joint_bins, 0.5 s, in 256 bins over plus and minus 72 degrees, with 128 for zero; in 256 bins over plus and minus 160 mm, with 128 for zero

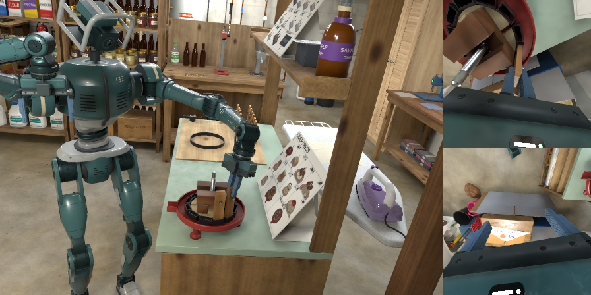R joints 133 54 -100 108 -58 106 -109, 372 -239 409, 0 0 -100, 26 97 0, 110. L joints 82 31 -76 48 -89 86 119, 631 261 172, 6 -24 -97, 97 24 1, 11. Torso joints 439. Base. Camera 1443 -400 798, -73 54 -41, 56 82 9

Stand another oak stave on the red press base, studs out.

128 128 128 128 128 128 128 255 127 128 128 128 128 127 128 56 128 128 128 128
